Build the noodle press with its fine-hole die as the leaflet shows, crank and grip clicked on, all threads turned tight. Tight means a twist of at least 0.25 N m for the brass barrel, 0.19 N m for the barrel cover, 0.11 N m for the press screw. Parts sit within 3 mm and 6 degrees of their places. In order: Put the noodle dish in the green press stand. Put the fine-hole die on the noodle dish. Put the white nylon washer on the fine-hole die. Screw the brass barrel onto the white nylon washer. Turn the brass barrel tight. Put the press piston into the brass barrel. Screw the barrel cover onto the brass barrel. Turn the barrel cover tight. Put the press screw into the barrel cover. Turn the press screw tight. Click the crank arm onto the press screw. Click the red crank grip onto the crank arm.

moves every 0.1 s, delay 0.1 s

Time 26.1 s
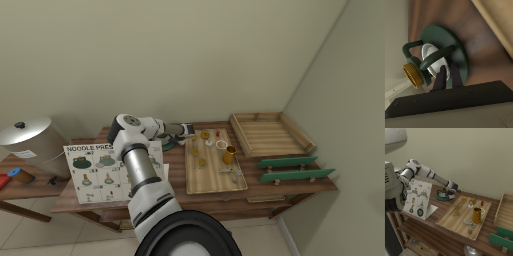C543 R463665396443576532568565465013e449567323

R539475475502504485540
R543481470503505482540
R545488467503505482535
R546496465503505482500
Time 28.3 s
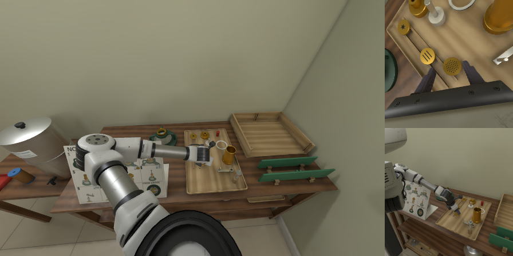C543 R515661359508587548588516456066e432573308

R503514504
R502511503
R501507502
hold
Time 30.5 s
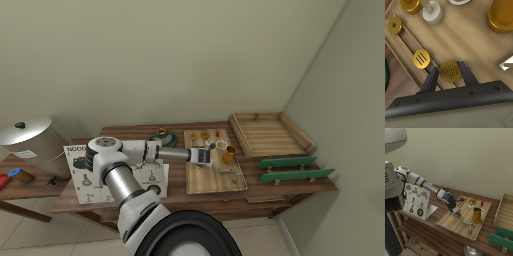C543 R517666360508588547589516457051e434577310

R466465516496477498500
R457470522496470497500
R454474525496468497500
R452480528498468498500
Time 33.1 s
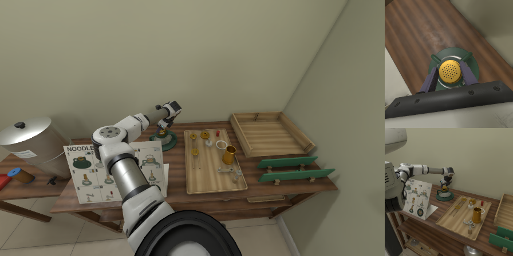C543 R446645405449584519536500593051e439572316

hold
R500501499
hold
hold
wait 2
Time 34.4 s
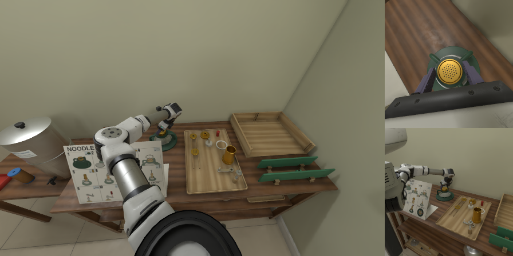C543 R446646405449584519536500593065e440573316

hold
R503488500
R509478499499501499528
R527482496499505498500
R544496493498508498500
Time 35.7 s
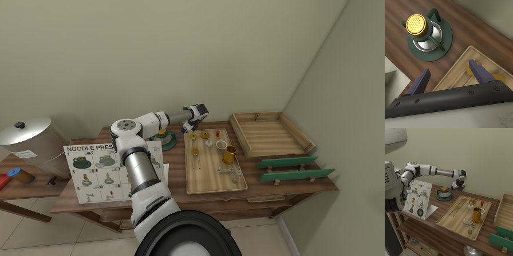C543 R490644399460588526558502581093e450571324

R555506491499508498500
R555506491498508498500
R555506492498508498500
R555508493499509498500
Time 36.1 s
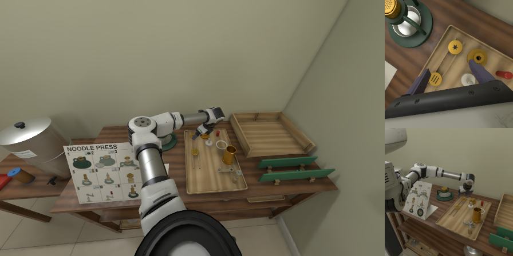C543 R513646395466589529568502574093e460574330

R555511494499509498500
R554514496499509498500
R552516498500509498500
R548516499500509498500
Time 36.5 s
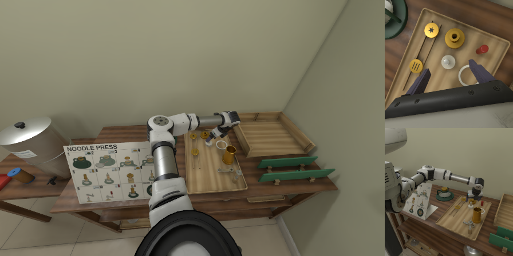C543 R535651393472591531576502565093e474577335

R536513500500507499500
R524509500500505499500
R511504500
R504501500
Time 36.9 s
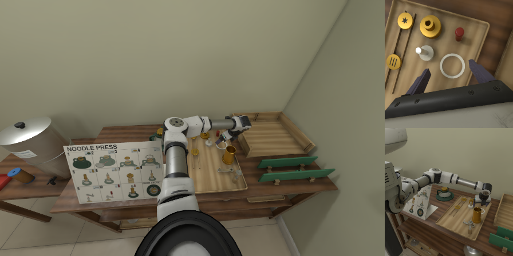C543 R552656393477591533583500556093e486581338

hold
hold
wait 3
R497512503500498500500
R495524505500497500500
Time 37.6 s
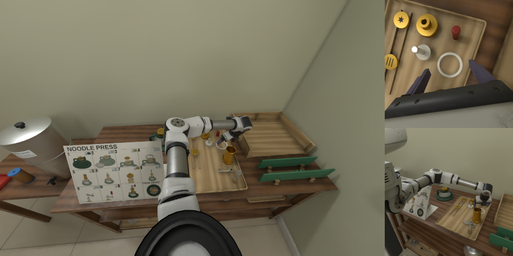C543 R552658393477591534582500557093e486582338

R494528505500496500500
R496522505
R497516503
R498512502
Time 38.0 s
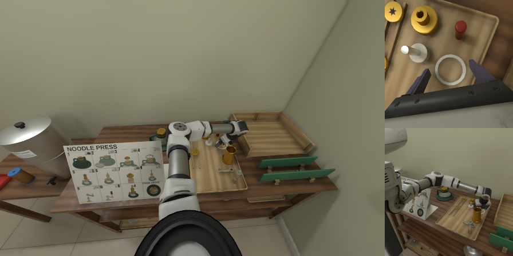C543 R550667395476591533580500560093e487587337

R500507501
hold
R500500500
R500500500500499500460
R500500500500499500460
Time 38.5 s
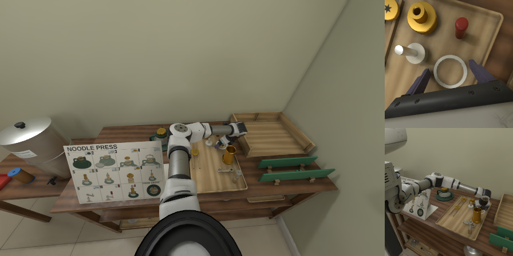C543 R550669395476591533580500560093e488588337

R500500500500500500460
hold
R499500500500500500460
R500500500500500500490
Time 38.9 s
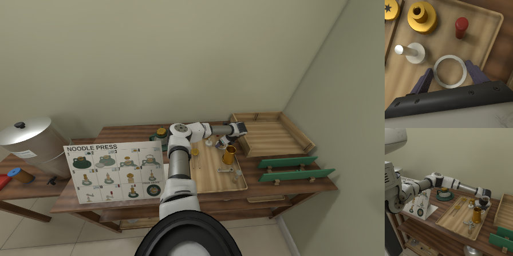C543 R550669395476591533580500560079e488588337

R500500500500500500490
R500500500500500500490
hold
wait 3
R498485500
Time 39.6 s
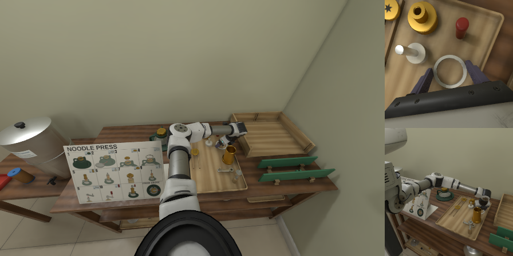C543 R549669395476591533580500560078e488588337

R494469500500499500500
R486455500500497500500
R476453499499496500500
R464461502499496500500
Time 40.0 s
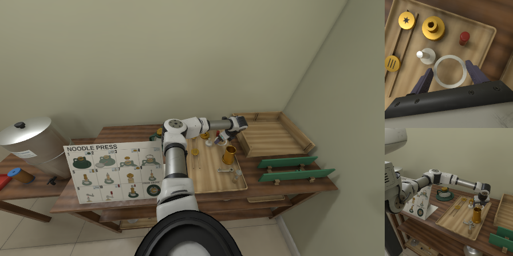C543 R544653395475591532578500562078e481580337

R453473504500496500500
R445484505500496500500
R442490506500496500500
R442492507500496500500
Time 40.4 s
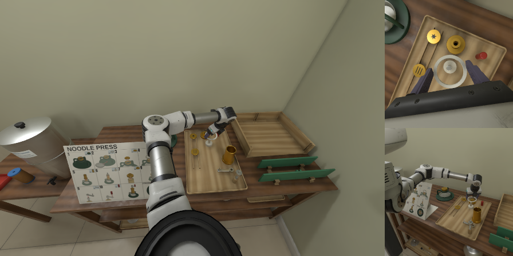C543 R526646396474591531575500566078e469575334

R443493506500497500500
R443493506500497500500
R442493506499496501500
R442492506499496501500
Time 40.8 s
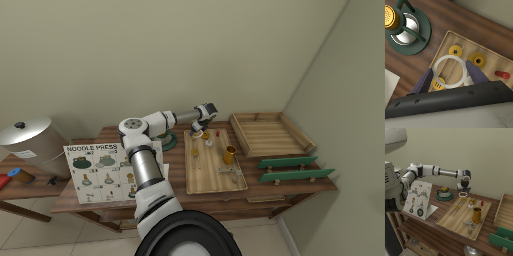C543 R500642399472591529571500570078e450572324

R442492506500496500500
R442493507501496500500
R442494507500497500500
R442496507500497500500
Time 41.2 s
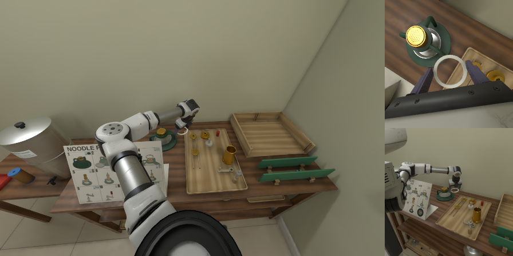C543 R479640401470591528568500574078e442570318

R443498507
R444503508500498501500
R448507509
R460508508
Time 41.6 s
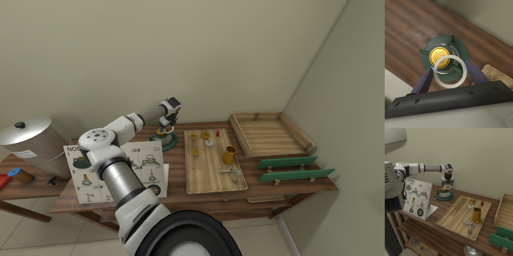C543 R456640404469591526566501575078e434570311

R473506505
R488503503
R496501501
hold
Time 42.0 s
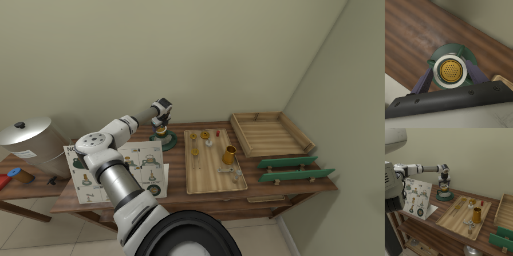C543 R446642406469591526566501576078e432572309

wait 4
R501507499500500499500
R501514499
R501515499
R501512500
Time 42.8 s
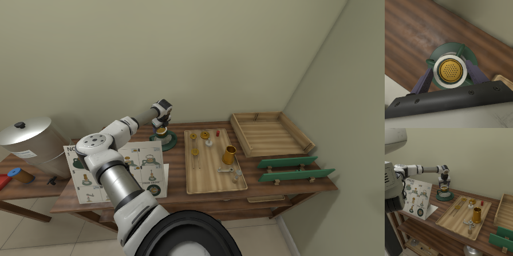C543 R446645406470592526566500576078e432573309

R501509500
R500509500
R500508500
R500507500
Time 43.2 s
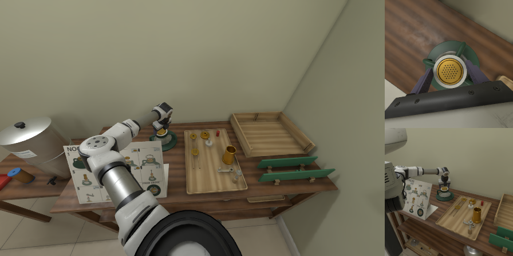C543 R447649406470592526566500576078e433576309

R500504500
hold
hold
R500501500500500500513
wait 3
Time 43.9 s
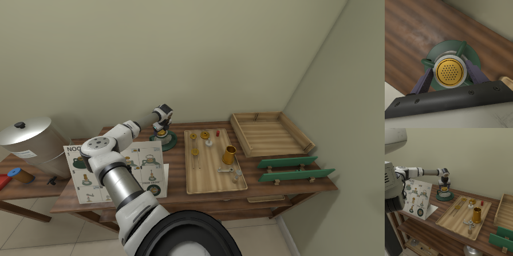C543 R447651406470591527566500576078e433577309

hold
R500500500
hold
hold
R500485500
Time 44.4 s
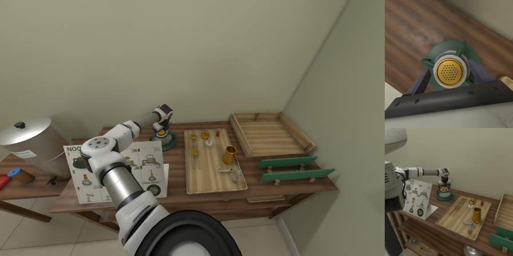C543 R447651406470592527566500576091e433577309

R502471500
R511464499499504500500
R523469497496508500479
R539480495493514501500
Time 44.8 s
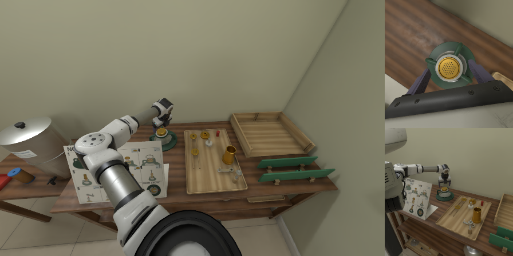C543 R451639406471592526570501572091e433570309

R552490493491518501500
R557496490490521501500
R557498488491522500500
R557498484491522499500
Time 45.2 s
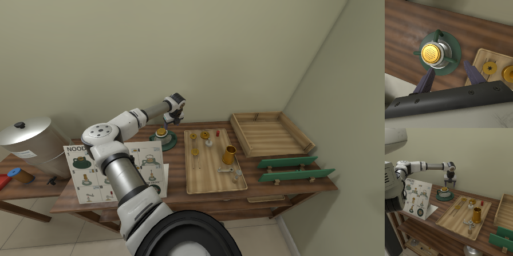C543 R473636402476595522587510549070e438567315

R556498480492522499500
R555498477493522499500
R554499476493522498500
R554499476493522498500
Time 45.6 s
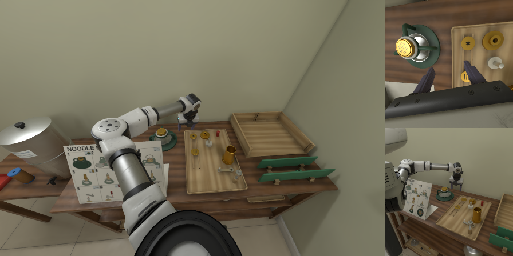C543 R493635394483597519597513522070e442566318

R553499476493522498500
R554498475493522499500
R554498475493522498500
R554498476493522498500
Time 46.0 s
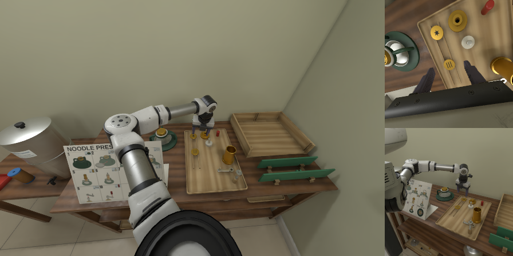C543 R518634383491599513598511486070e450566324

R554499475493522498500
R554500474493522499500
R553501474494522498500
R551504474494522497500
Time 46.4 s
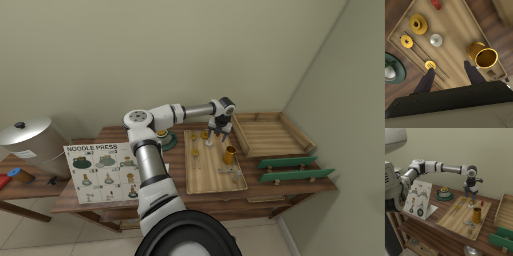C543 R537634374495600506591507459070e459566329

R547506475495520497500
R536507480496515498500
R524505487498510498500
R511503494499505499500
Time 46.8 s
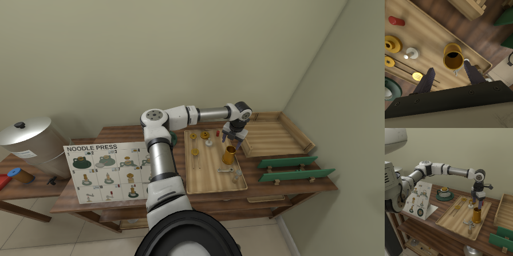C543 R554636365499600501578501437070e470569334

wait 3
R500500500
hold
hold
R499511499
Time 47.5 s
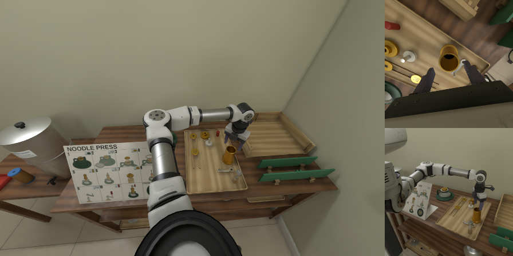C543 R556637364500600500576500435070e471570334

R499522499
R499528499
R500527500
R500523500
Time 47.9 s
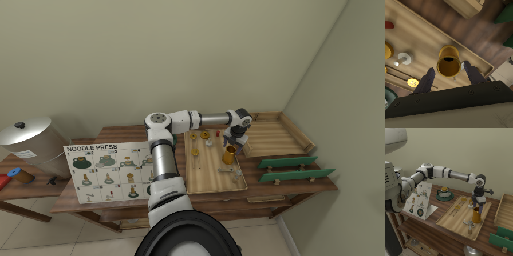C543 R555646363500600500576500435070e472575335

R500519500
R500514500
R500511500
R500506500
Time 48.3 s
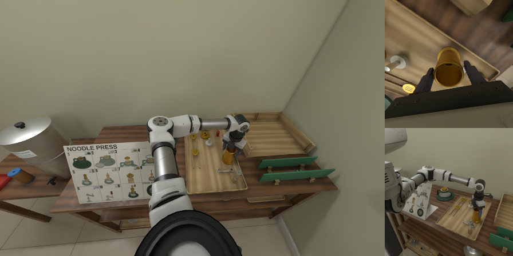C543 R555652363500600500576500435070e472577335

hold
hold
R500500500500501500460
R500500500500501500460
R500500500500500500460
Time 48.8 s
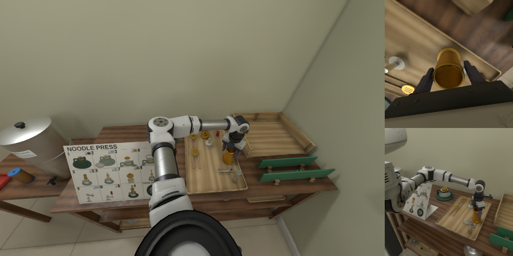C543 R556653363500600500575500434070e472578335

hold
R500499500500500500460
R500499500500500500490
R500499500500500500490
R500499500500500500490
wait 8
R500498500
hold
hold
R499484501500499500500e497497499
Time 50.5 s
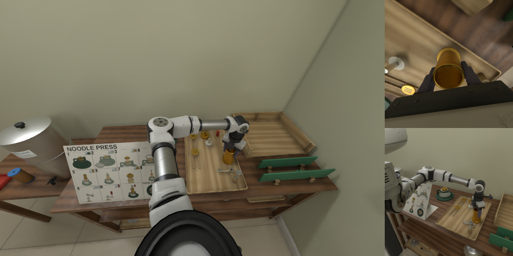C543 R556653363500600500575500434058e472578335

R495471502500496500500e493489498
R480469509500484500500
R463475517500472500500
R452479522500464500500
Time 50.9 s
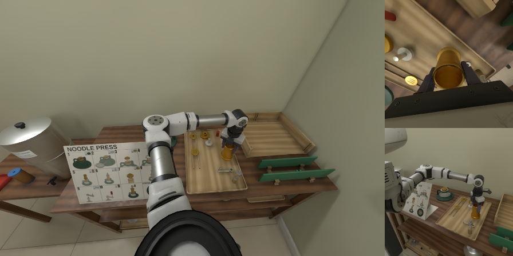C543 R548643367500600500587500451058e466574332

R450482523500462500500
R450485521500461500500
R449486520500460500500
R447486518500460500500
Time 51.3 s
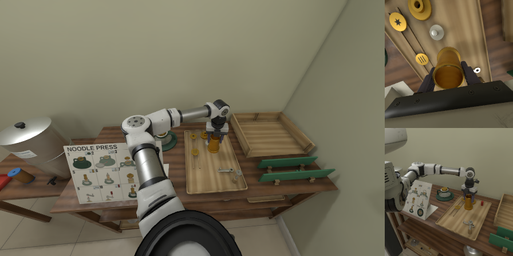C543 R530638375501600500600499498058e456571328

R447487517500460500500
R447488516500459501500
R447488516500459501500
R447487516500459500500e481495484
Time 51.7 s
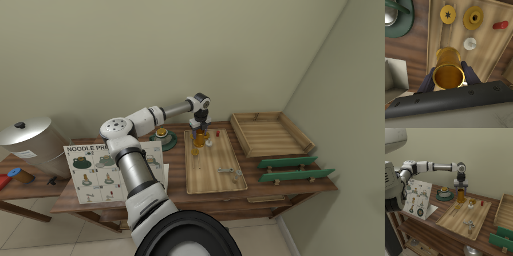C543 R508634382500600500585500553058e445568320

R447487516500459500500e483497485
R447488516500459500500
R447488517500459501500
R448488516500459501500
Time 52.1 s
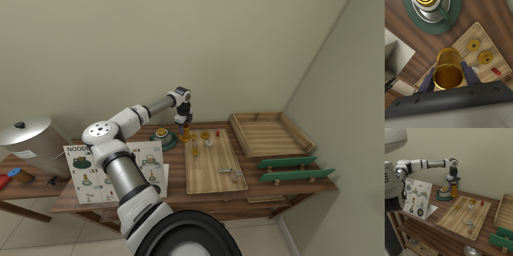C543 R487629388501600499541500591058e438566314

R448487516500460500500
R447487516501460500500
R448489517501459500500
R452494520500460501500
